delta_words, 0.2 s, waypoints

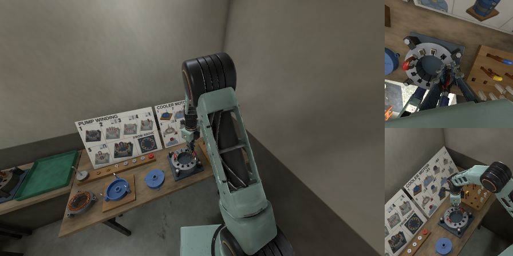R -10 631 503, -1 100 -1, 62 1 79, 13. Base. Camera 696, 0 67 74, 100 0 0

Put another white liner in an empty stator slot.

R down 1 open 15 B500500500
